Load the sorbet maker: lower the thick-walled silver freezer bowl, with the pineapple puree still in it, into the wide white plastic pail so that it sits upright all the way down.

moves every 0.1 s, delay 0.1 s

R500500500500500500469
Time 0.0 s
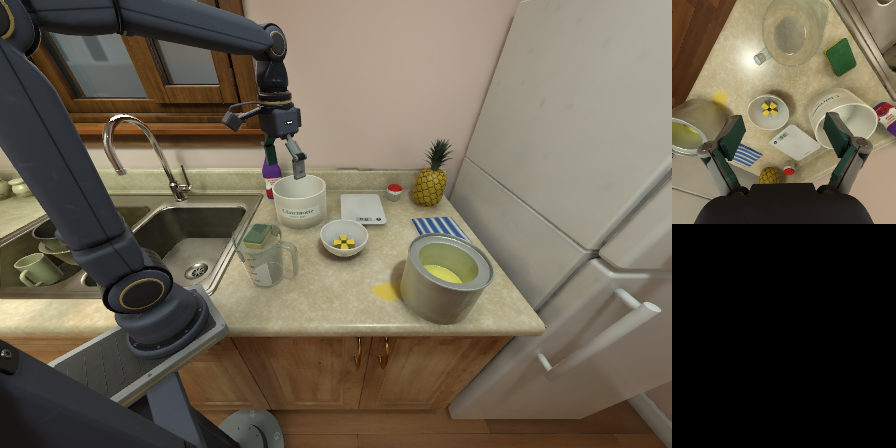C537 R470553371500600500429500570096e422492314

R503501499500498500500
R508501497500494500500
R518503494500488500500
R528505491499482500500
R537507488499477501500
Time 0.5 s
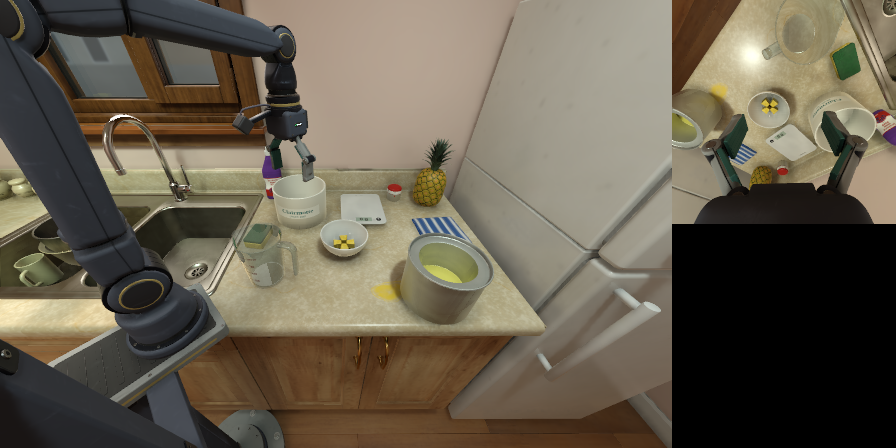C537 R478554368500600499418500557084e425492316

R545509485499475501500
R549510484499474500500
R549511484499474499500
R550511484499474499500
R550511484499474499500
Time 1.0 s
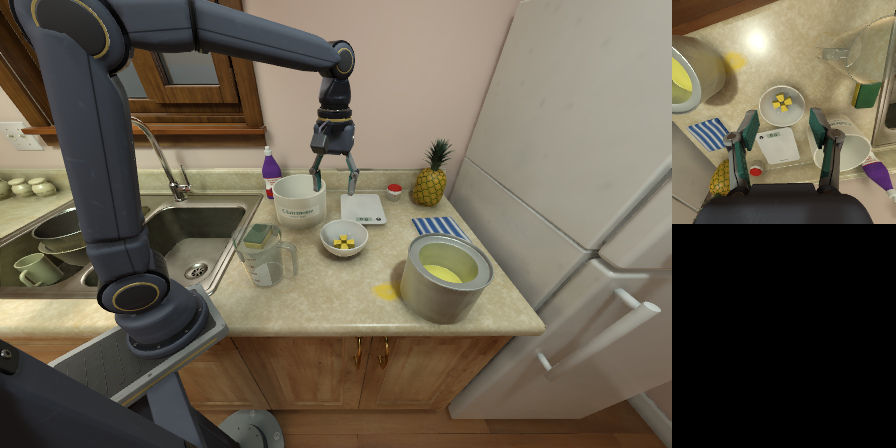C537 R504560360499600497401500512065e440496324

R549512484499474500500
R549513484499473499500
R550514484499473499500
R550515485499474499500
R549517485500474499500
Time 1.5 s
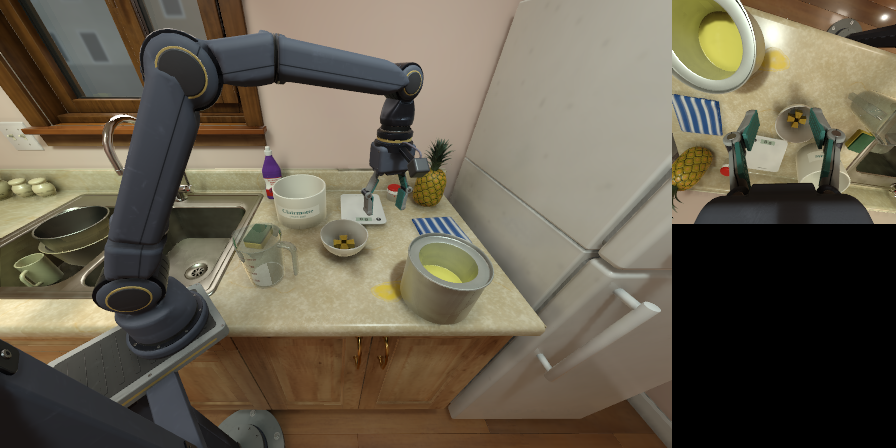C537 R531567351501600496407499463065e461507327

R548518485500473499500
R548520485499474498500
R547522486499474498500
R542523488500475498500
R535523490500476498500
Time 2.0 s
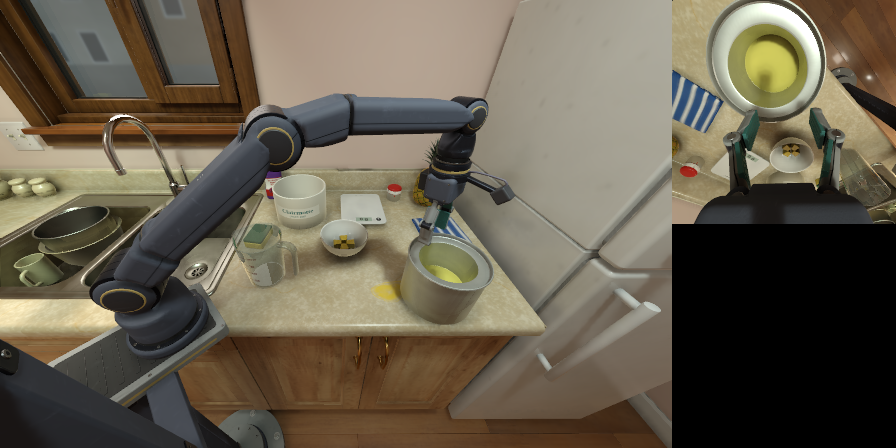C537 R558580342504600496440500420065e482527325

R525519493500481499500
R515514497500487499500
R508508499500492499500
hold
hold
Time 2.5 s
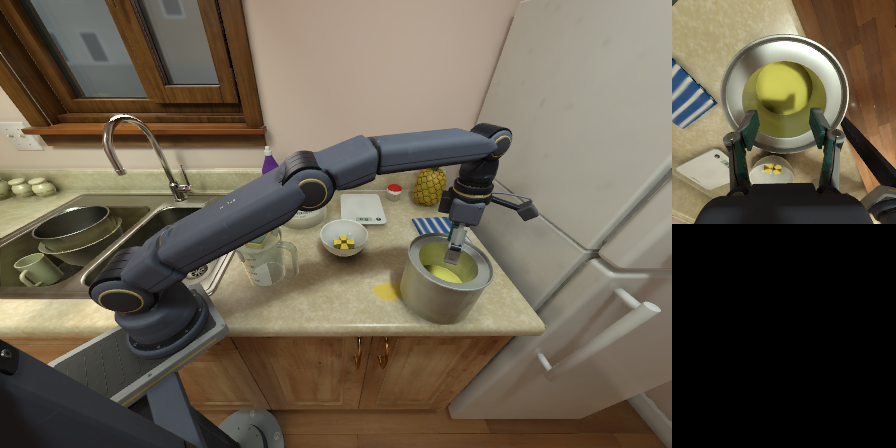C537 R564585341506600497455500411065e489537325

hold
hold
R500506500
R500514500
R501524499
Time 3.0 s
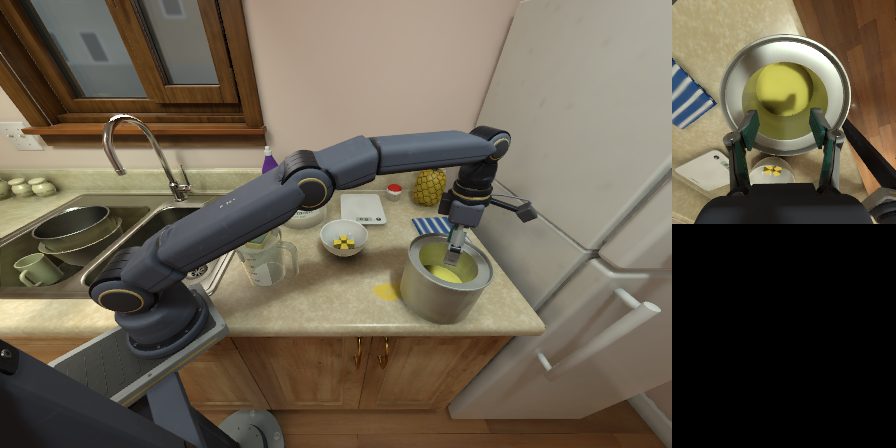C537 R564588341506600497455500411065e489536324

R501531499
R501534499
R501534499
R501529499
R501521500500500499531
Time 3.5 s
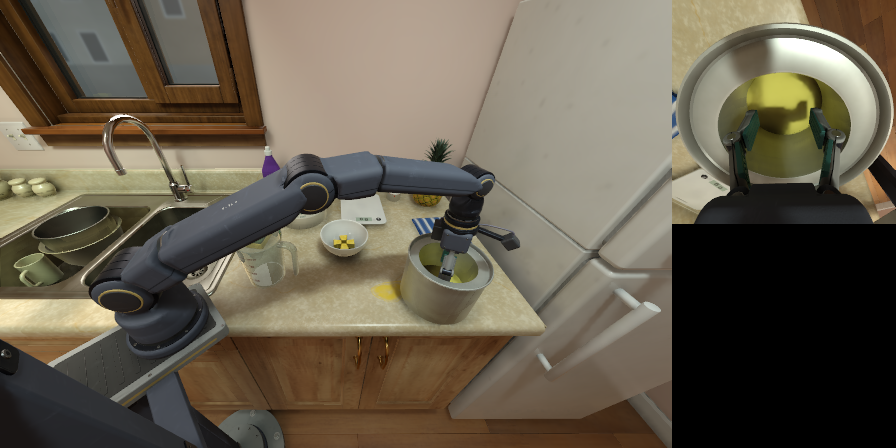C537 R565605340506600497455500411065e490539324

R500514500
R500510500
R500506500
R500504500
hold
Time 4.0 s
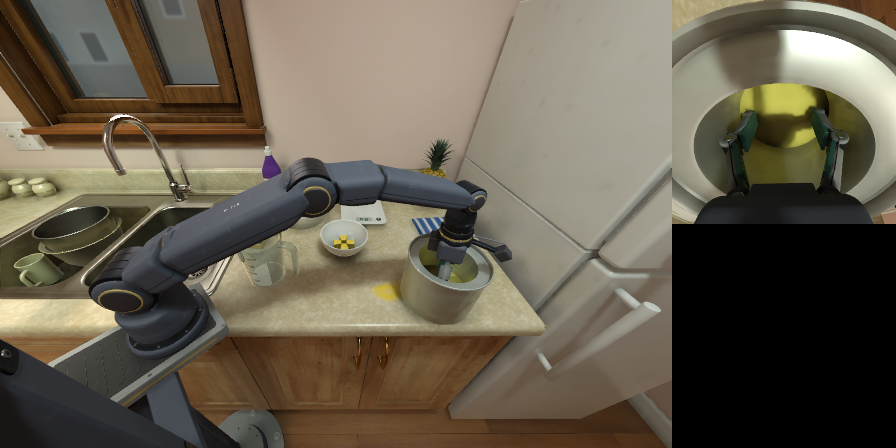C537 R565611340507600497455500411078e490539324

hold
hold
hold
R500498500
R500497500
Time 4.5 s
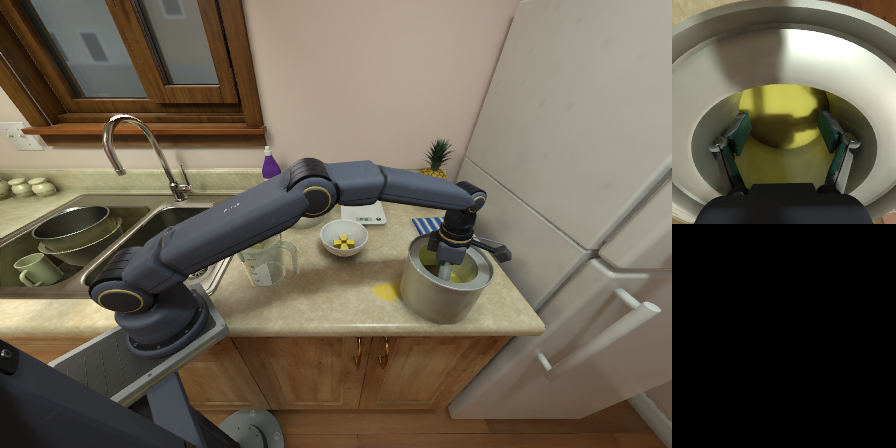C537 R565611340507600497455500411084e490539324

R500494500
R500492500
R500489500
R500486500
R501485500
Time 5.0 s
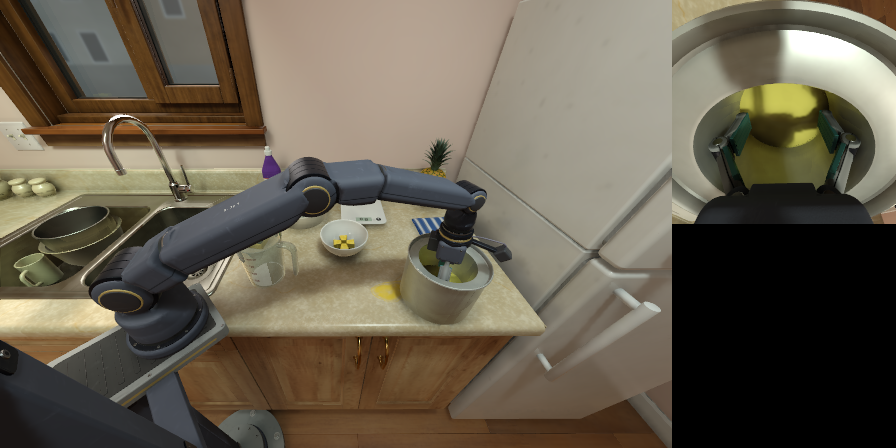C537 R565609340506600497455500411084e490539324

R501485500
R500486501
R499487500
hold
R500492500
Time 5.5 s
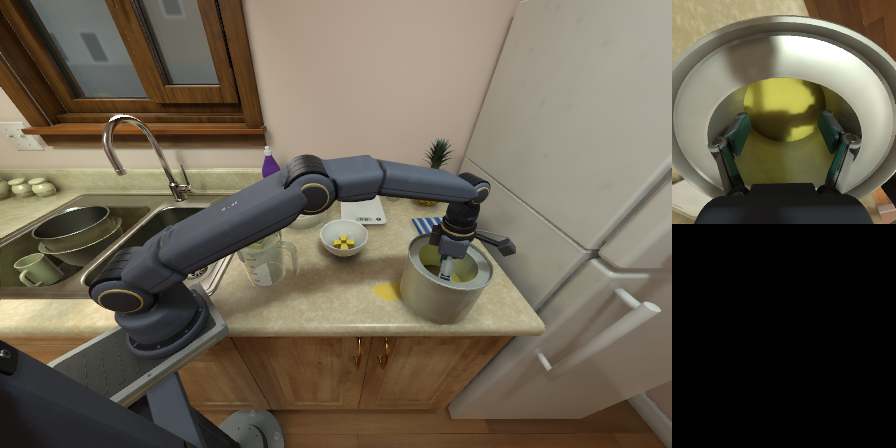C537 R565606340507600497455501411085e489538324

hold
hold
hold
hold
hold
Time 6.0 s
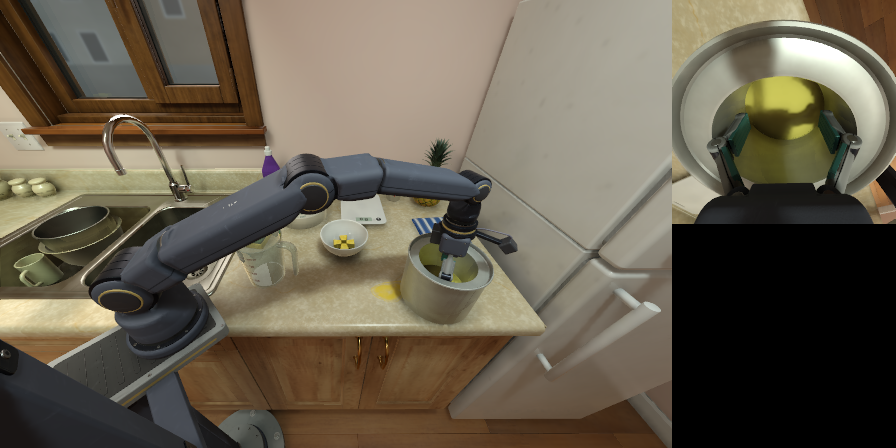C537 R565605340507600497455501411086e489538324

hold
hold
hold
hold
hold
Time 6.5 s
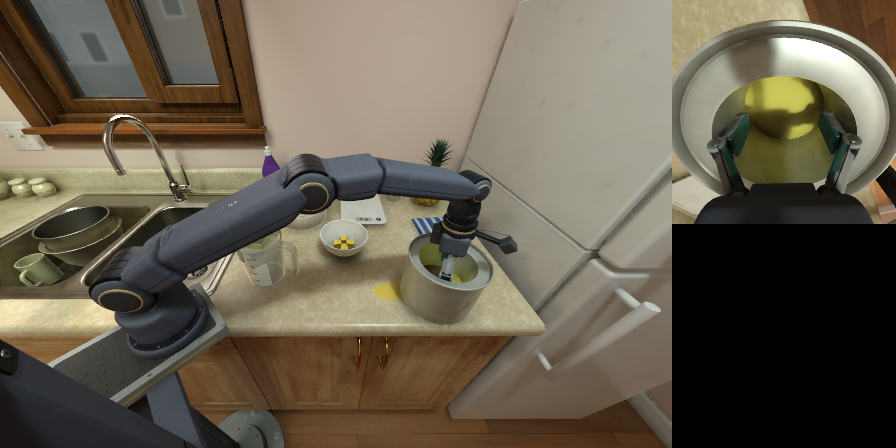C537 R565605340507600497455501411086e489538324

hold
hold
hold
hold
hold
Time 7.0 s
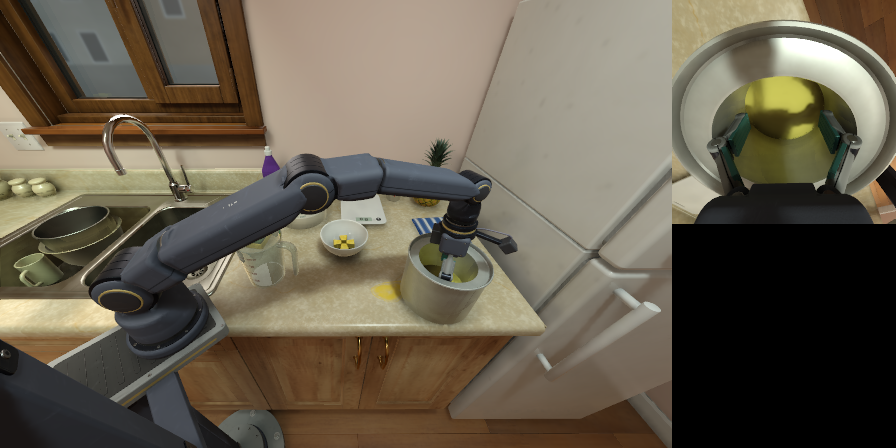C537 R565605340507600497455501411086e489538324

hold
hold
hold
hold
hold
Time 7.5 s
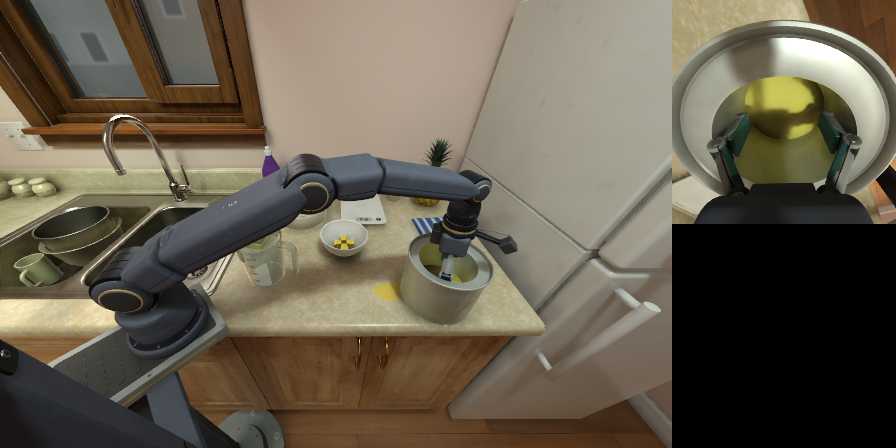C537 R565605340507600497455501411086e489538324

hold
hold
hold
hold
hold
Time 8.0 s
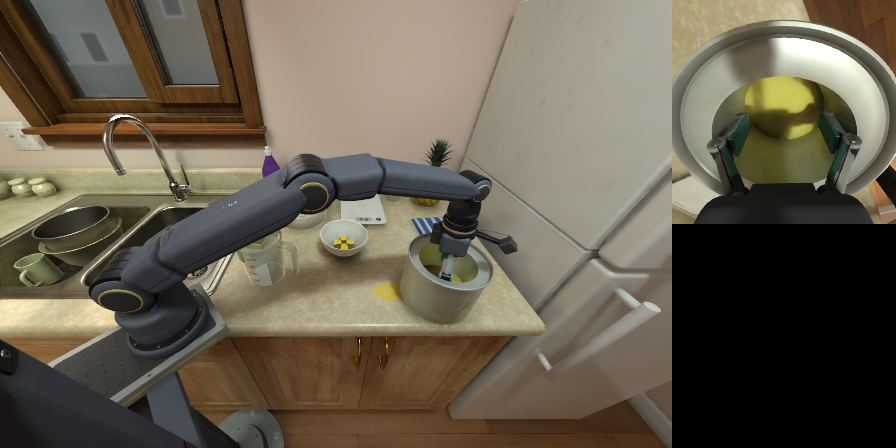C537 R565605340507600497455501411086e489538324

hold
hold
hold
hold
hold
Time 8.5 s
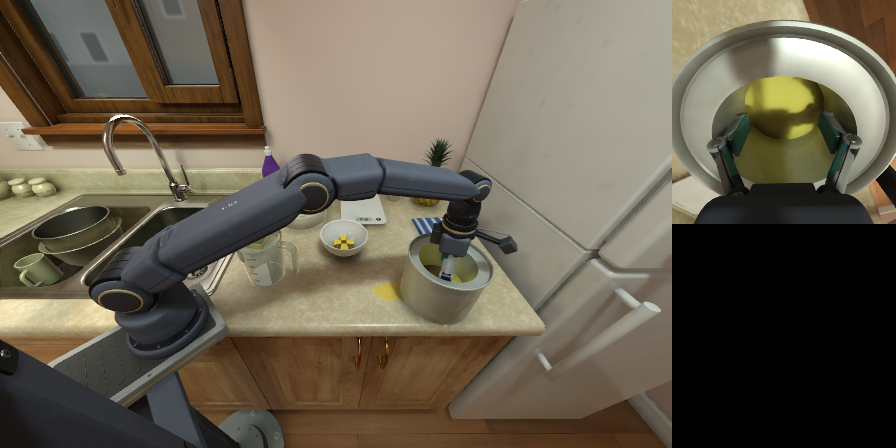C537 R565605340507600497455501411086e489538324

hold
hold
hold
hold
hold
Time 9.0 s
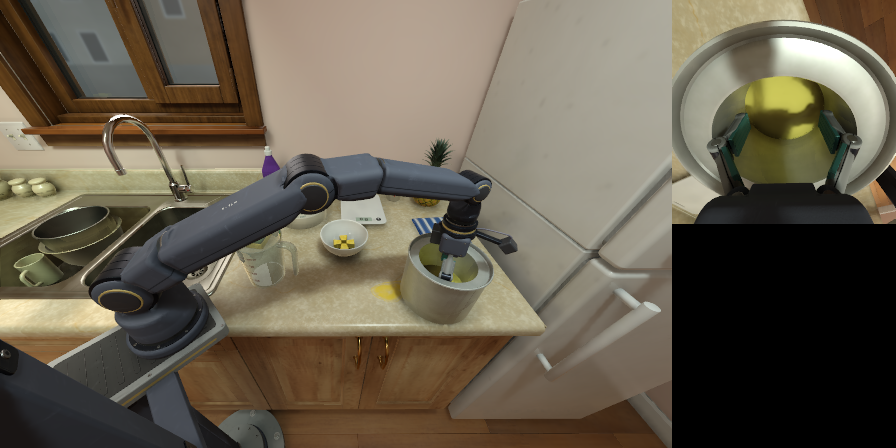C537 R565605340507600497455501411086e489538324

hold
hold
hold
hold
hold
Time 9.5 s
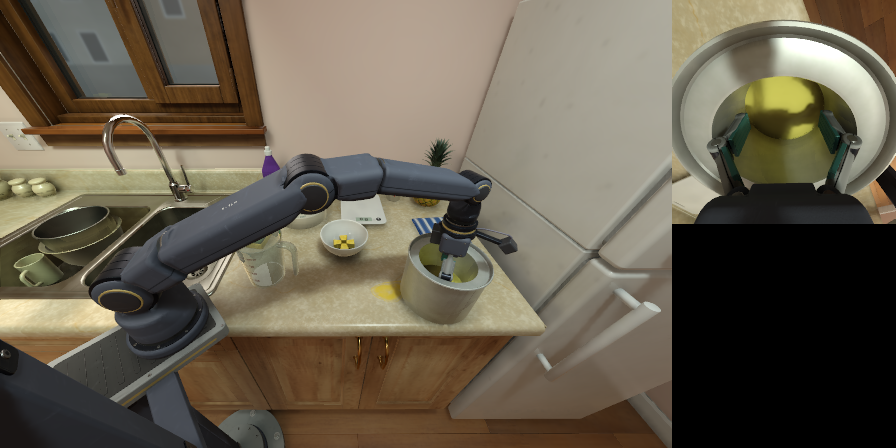C537 R565605340507600497455501411086e489538324

hold
hold
hold
hold
hold
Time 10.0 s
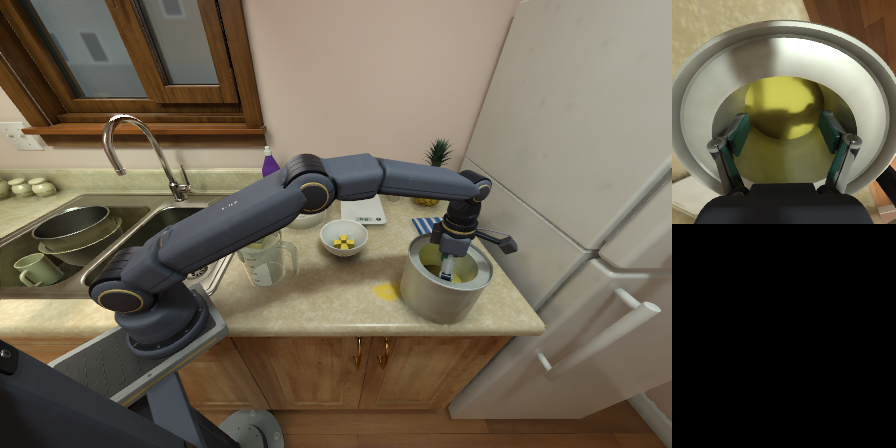C537 R565605340507600497455501411086e489538324

hold
hold
hold
hold
hold
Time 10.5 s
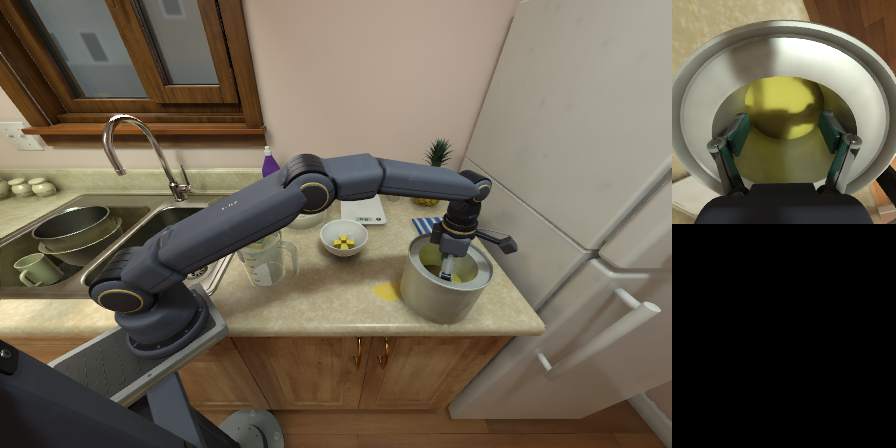C537 R565605340507600497455501411086e489538324

hold
hold
hold
hold
hold
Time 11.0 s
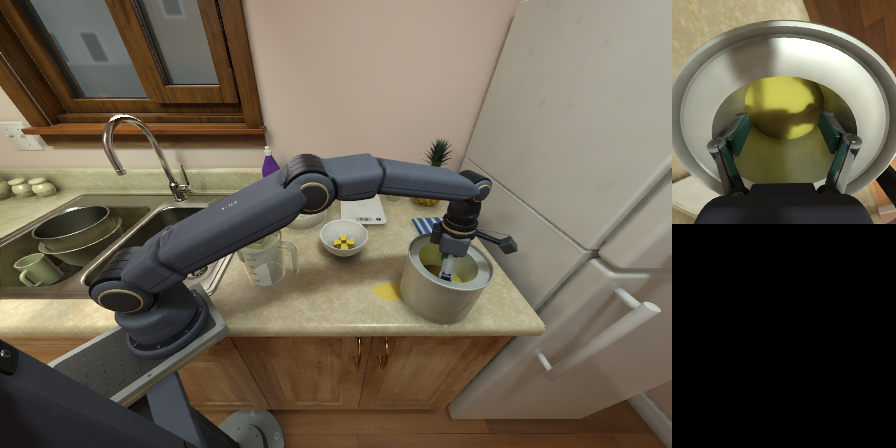C537 R565605340507600497455501411086e489538324

hold
hold
hold
hold
hold
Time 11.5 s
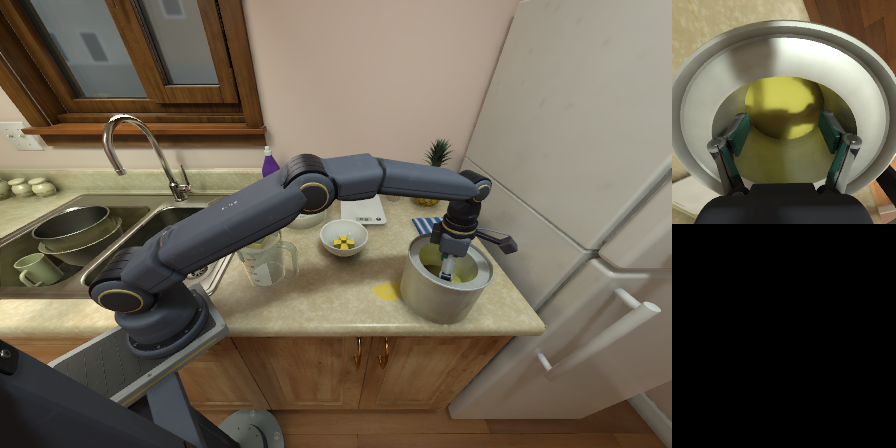C537 R565605340507600497455501411086e489538324

hold
hold
hold
hold
hold
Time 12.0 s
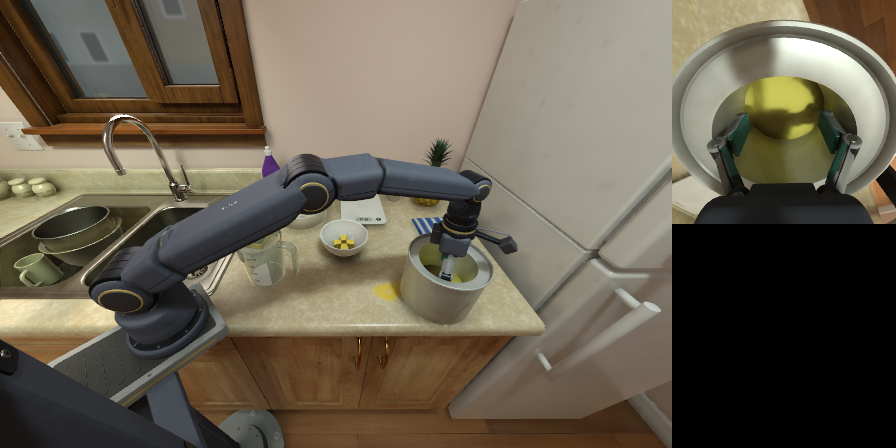C537 R565605340507600497455501411086e489538324

hold
hold
hold
hold
hold
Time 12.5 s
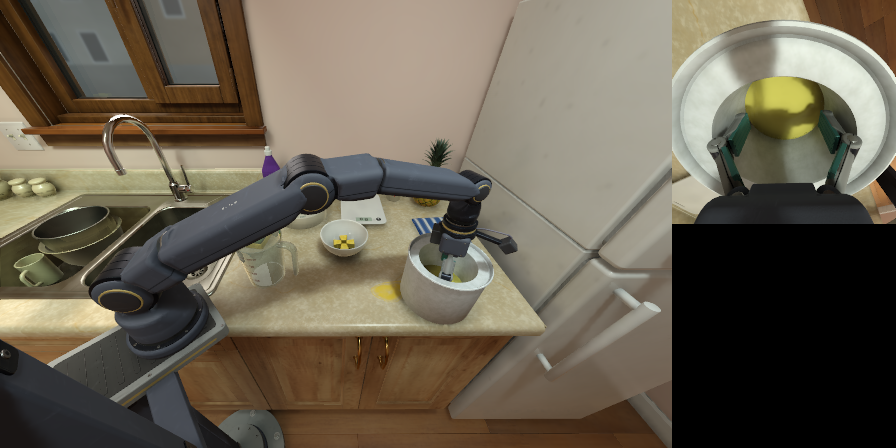C537 R565605340507600497455501411086e489538324

hold
hold
hold
hold
hold
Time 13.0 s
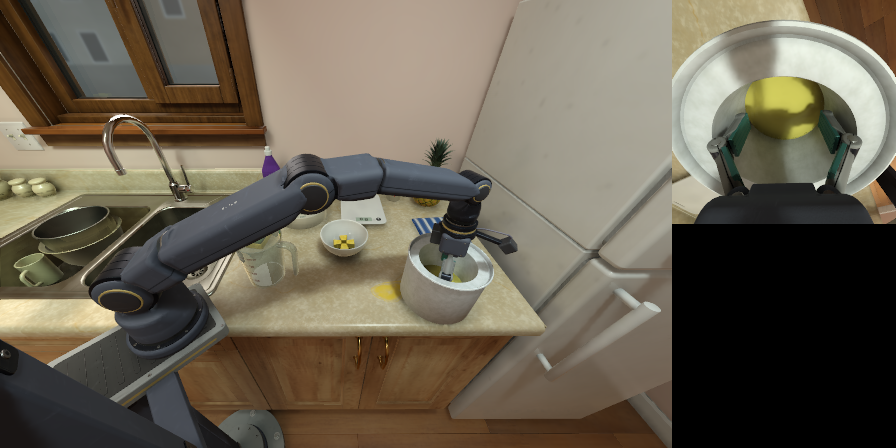C537 R565605340507600497455501411086e489538324

hold
hold
hold
hold
hold
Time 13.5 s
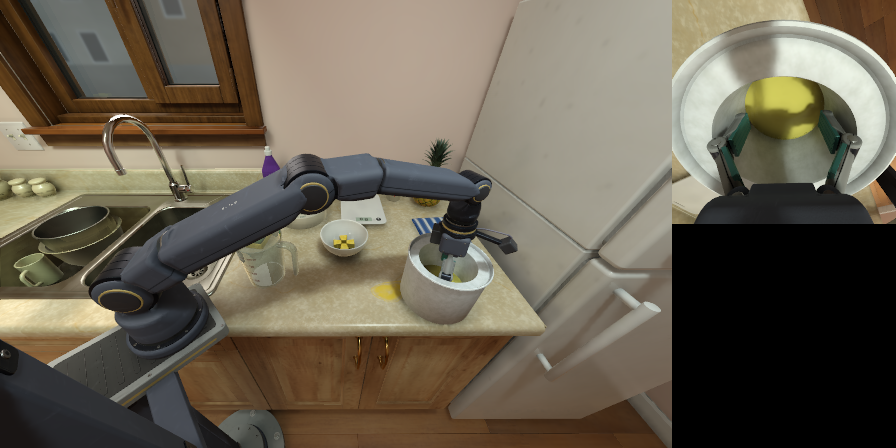C537 R565605340507600497455501411086e489538324

hold
R499498500499500501490
R499498500499500501490
R499498500499500500490
hold
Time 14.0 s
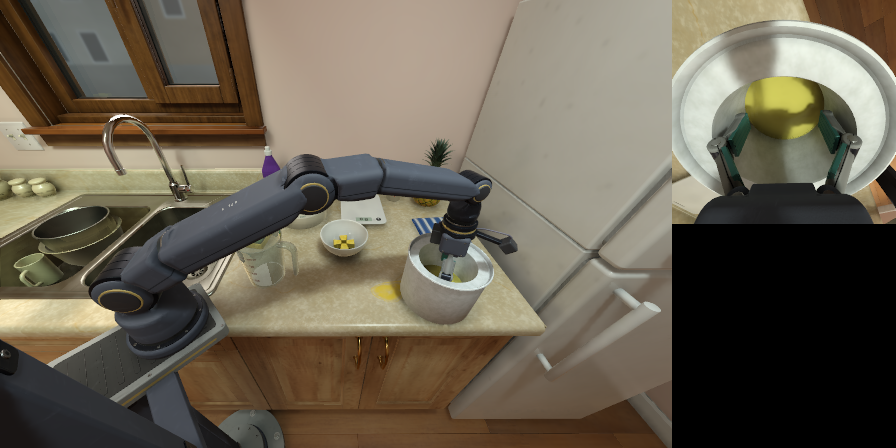C537 R565605340507600497455501411086e489538324

hold
R500501500500500501477
hold
hold
hold
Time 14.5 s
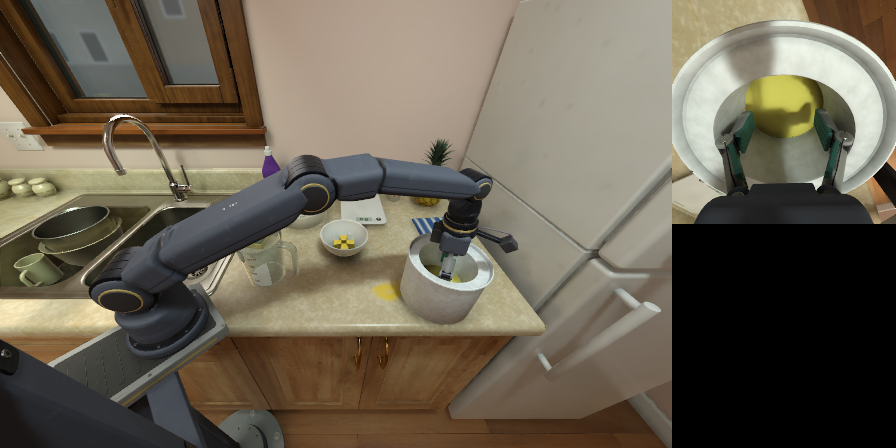C537 R565604340506600497455500411072e490538324

hold
hold
hold
R500498500500501500500
R500495500501503500500
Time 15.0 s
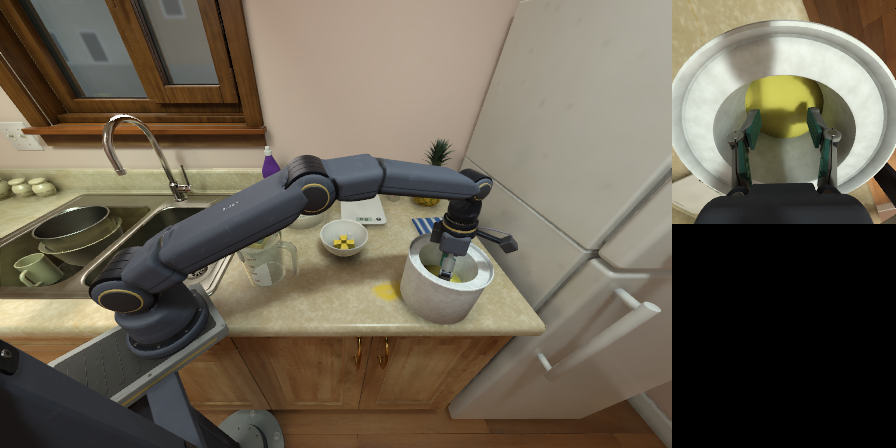C537 R565604340506600497454500411059e490538324

R499489500501505500500
R498480499502509500500
R496472497503512500500
R492468494503514500500
R486468491503514500500
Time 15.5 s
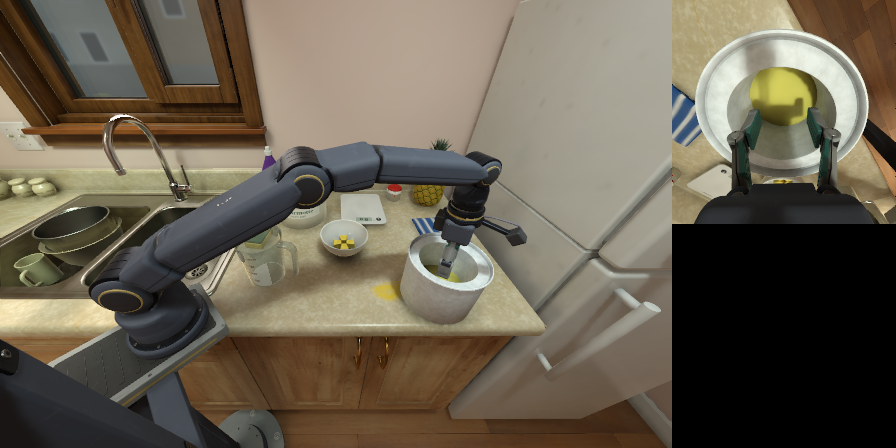C537 R563592339506600500439504421059e487532322

R479474486503514500500
R474484483503514500500
R474493483503513500500
R478499486503511500500
R485501490502508500500
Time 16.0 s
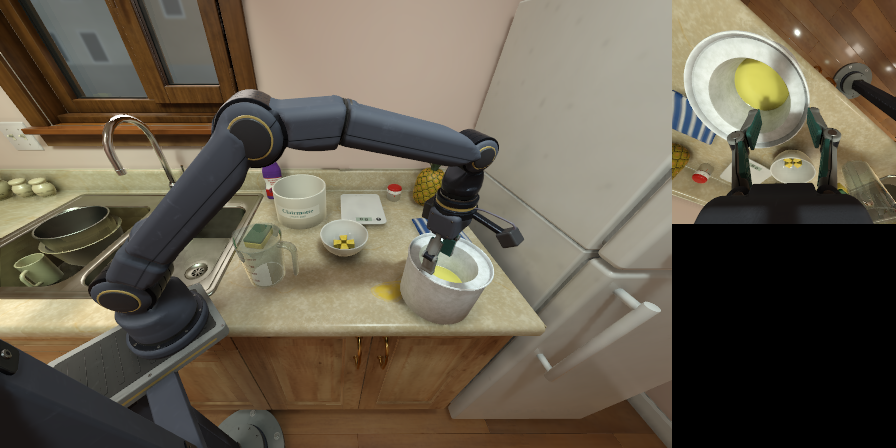C537 R551585331508600504421509439059e474515316

R492501494501505501500
R497501498
R499501500500501500500
hold
R500500500
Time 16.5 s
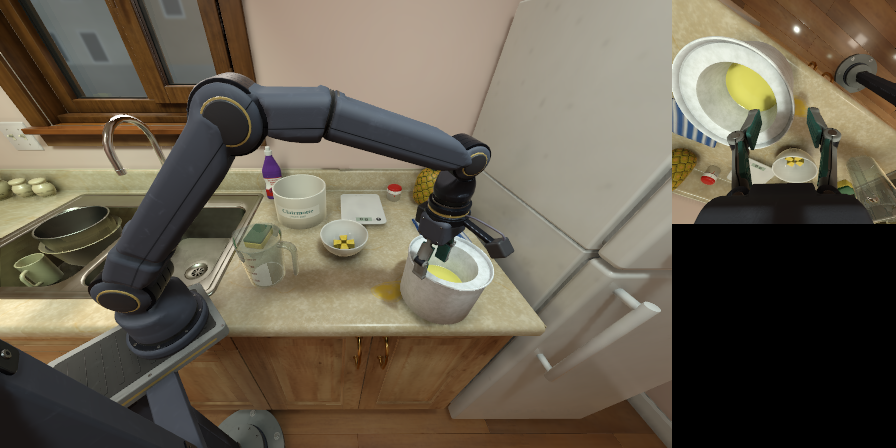C537 R548585330508600505418509443059e472513316

R500501500
R500505500
R500512500
R501520500
R501525500
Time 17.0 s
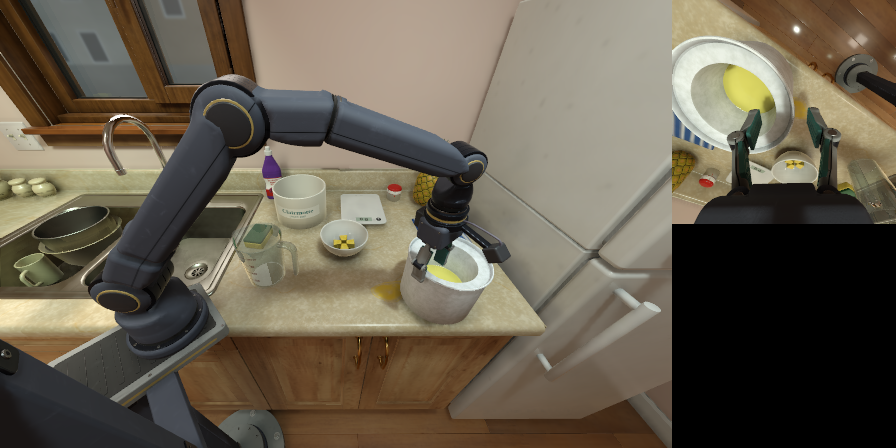C537 R549590329507600505418509443059e473514316

R501528500
R501525501500500500484
R500517501
R500510501
R500504500
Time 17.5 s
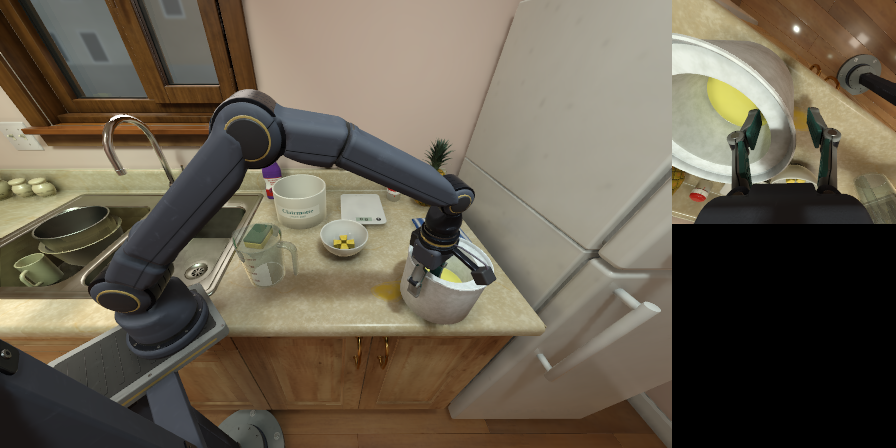C537 R549601330507600505418509443059e476517316

hold
hold
R500499500500500500460
R500500500500500500460
R500500500500500500460
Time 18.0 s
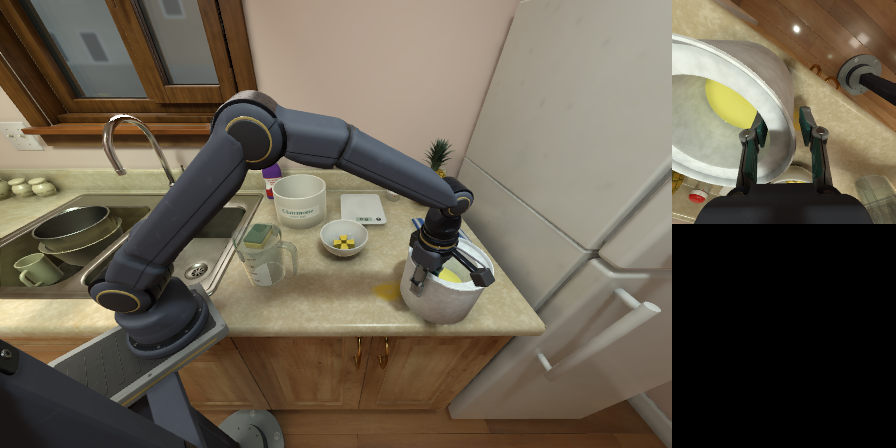C537 R549601330508600505418509443031e476517316

hold
hold
hold
hold
hold
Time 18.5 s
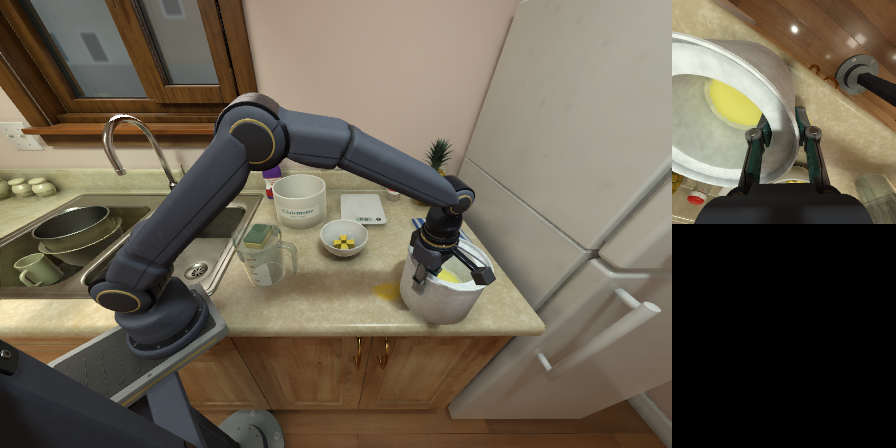C537 R549601330506600504418507443028e477518317

R500499499
R500498499
R501495500501500499500
R503492501500500500500
R504489502500500500500
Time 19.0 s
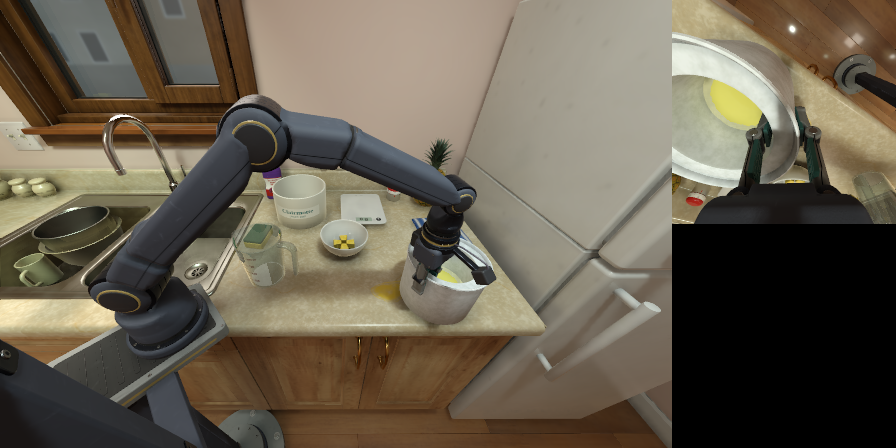C537 R549601330503600502418504443027e477518317

R506485503499500500500
R506482504500500500500
R507481504500500499500
R506475503501500498500
R505476503501500498500
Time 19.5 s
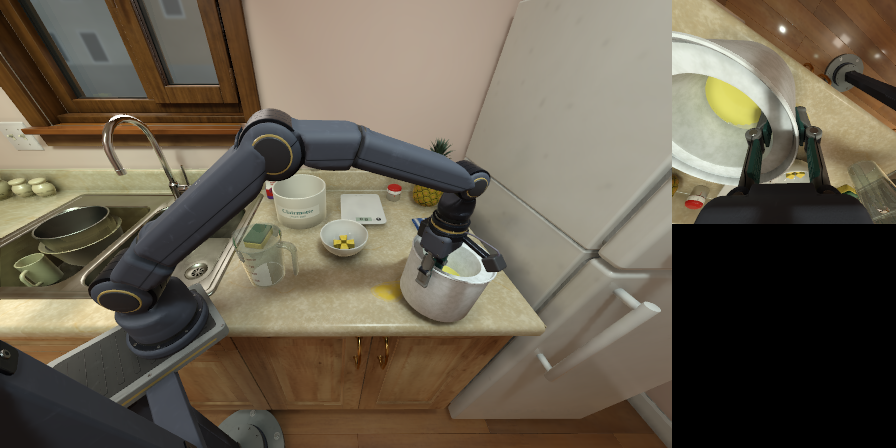C537 R551594331497600498418496443031e480522319

R504480502501500498500
R504487502
R503490501
hold
hold
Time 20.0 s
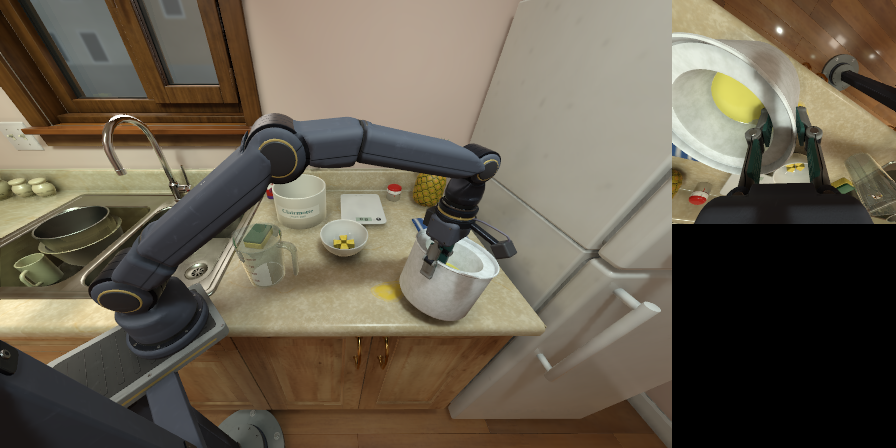C537 R552591332497600497418496443029e481523320

hold
R498497499
R495500497503499497500
R493503495503499496500
R491506494503500495500
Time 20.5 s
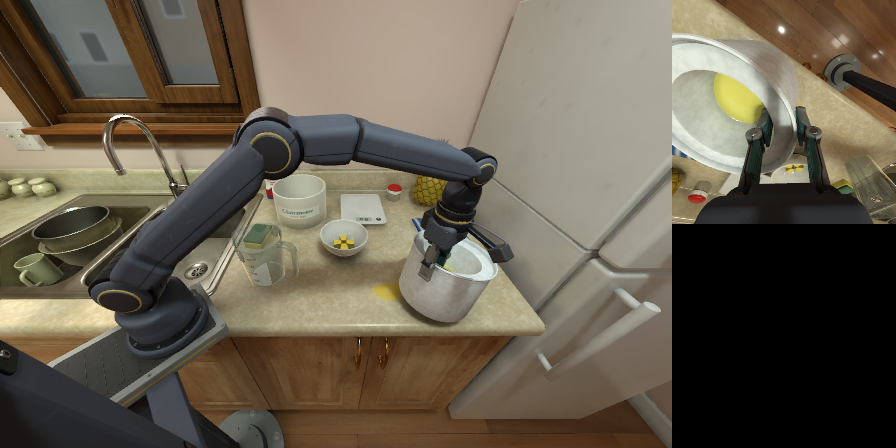C537 R549593330499600499418499442027e479520318

R491508494504500494500
R492509494504500494500
R494507495
R495505496501500498500
R497504498
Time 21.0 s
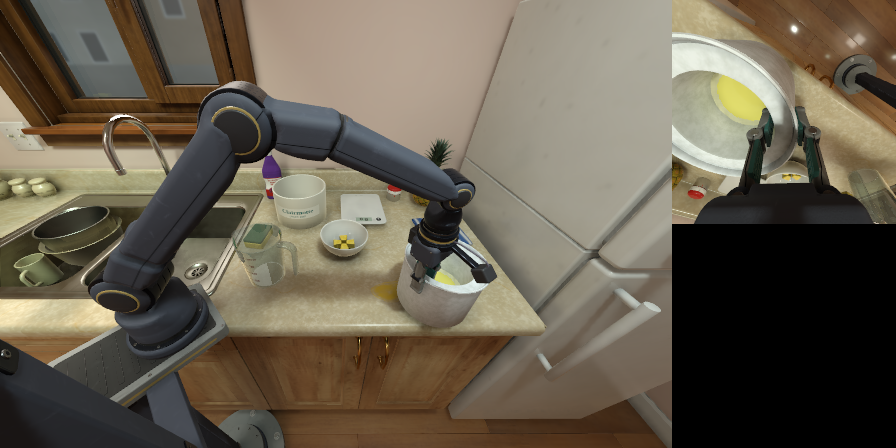C537 R546598328507600505418509443027e474514315

R498507499499500501514
R498507499
hold
hold
hold
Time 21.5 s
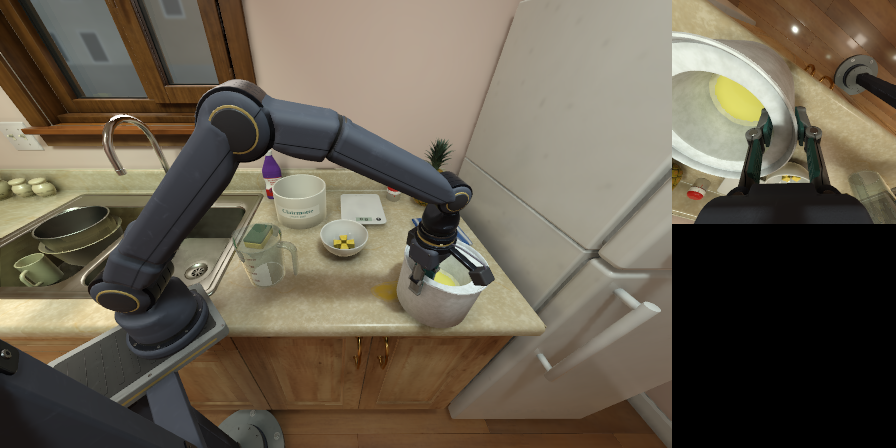C537 R546599328506600504418508443035e474515315

hold
R500502500
R500507500
R499511500
R499512500e503504504
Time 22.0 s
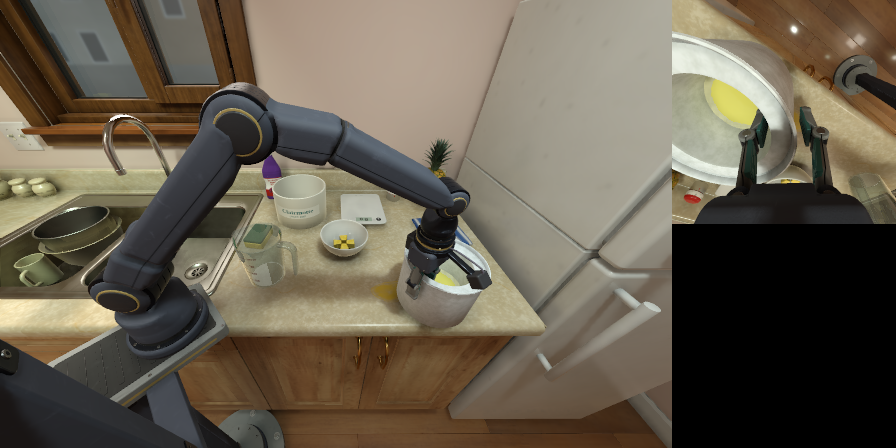C537 R546603328506600504418507443041e475515315

R500511500
R500507499
hold
hold
R500500501500500500460
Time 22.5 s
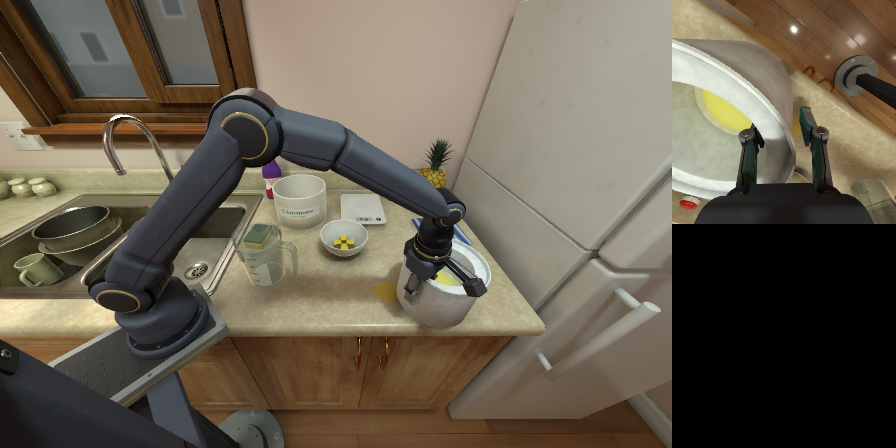C537 R546605327506600504418507443041e476516316

hold
hold
hold
hold
hold
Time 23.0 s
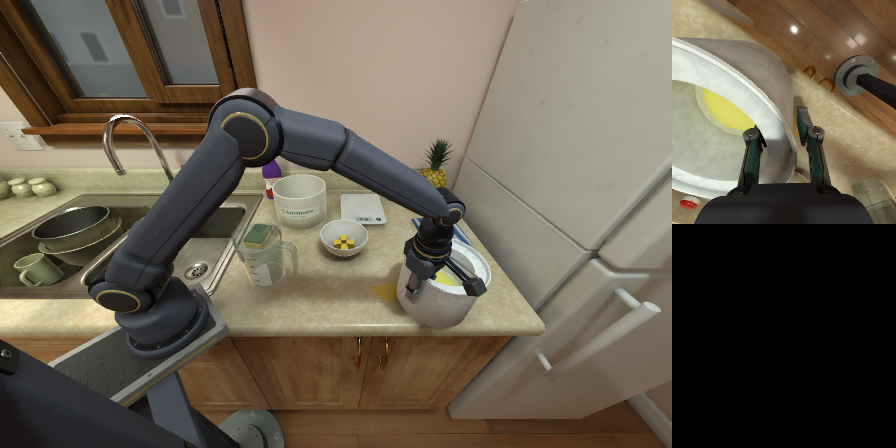C537 R546605328507600504418508443028e476516316

hold
hold
R499500499
hold
hold
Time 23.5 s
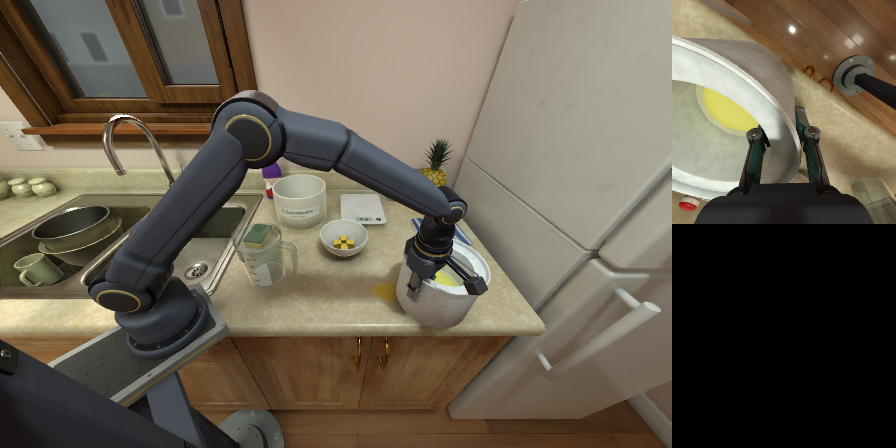C537 R546605328505600503418506443026e476517317

R500499500500500500500
R501498501499500502500
R503496502498500503500
R504492503497500504500
R505487504496500506500
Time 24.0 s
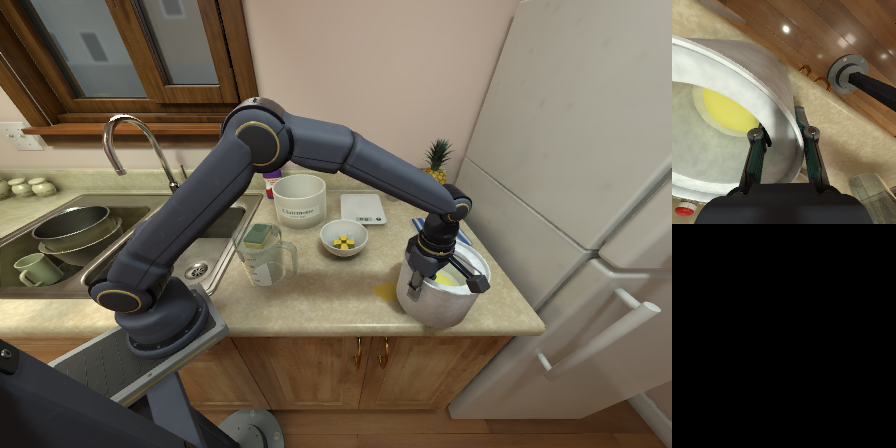C537 R547604329497600498418497443025e479520318

R505484504495500507500
R505483504495499507500
R504483503494499507500
R503484503494500507500
R503480503495500507500
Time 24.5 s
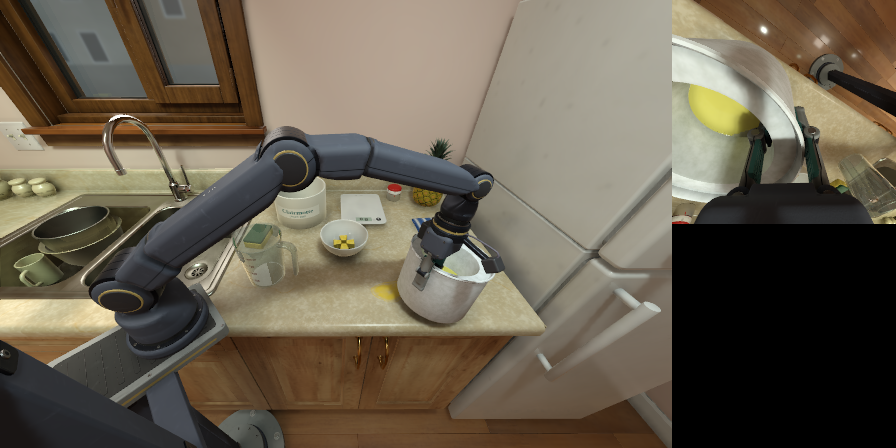C537 R549597331483598488420479444025e485530323

R502481502495499507500
R500485502496499505500
R500488501498500502500
R499488500
R499487500
